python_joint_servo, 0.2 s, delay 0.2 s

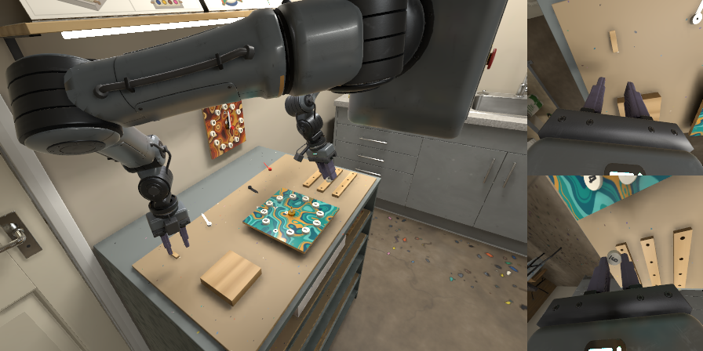R joints 78 32 -120 114 -72 -5 -87, 249 -195 115, -34 -14 -93, 93 -22 -31, 23. L joints 83 50 -121 92 -54 -6 -69, 451 338 103, 0 0 -100, -36 -93 0, 36. Torso joints 769. Base. Camera -86 584 633, 55 -66 -52, -79 -61 -7
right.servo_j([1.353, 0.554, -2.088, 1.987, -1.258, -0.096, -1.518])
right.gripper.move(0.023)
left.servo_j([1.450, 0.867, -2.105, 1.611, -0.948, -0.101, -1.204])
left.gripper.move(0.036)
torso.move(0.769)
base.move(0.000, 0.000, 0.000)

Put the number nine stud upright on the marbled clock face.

right.servo_j([1.333, 0.253, -2.025, 1.883, -1.250, -0.147, -1.586])
right.gripper.move(0.000)
left.servo_j([1.451, 0.868, -2.105, 1.613, -0.948, -0.101, -1.204])
